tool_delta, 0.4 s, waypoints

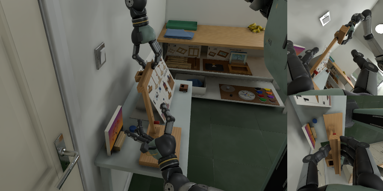R 22 356 779, 21 96 -17, 95 -24 -19, 20, tips 0 -19 145, 23 19 146, 0 19 146, -23 19 147. L 28 451 572, -29 -40 87, 71 -70 -9, 89, tips 0 54 145, 23 -102 129, 0 -52 147, -23 -95 135. Base. Camera 727, 0 54 84, 100 0 0

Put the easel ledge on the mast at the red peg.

R501499509500499500485t500516493i500490497m500490497r500489496 L500500500500500500501t500500500i500500500m500500500r500496496 B500500500
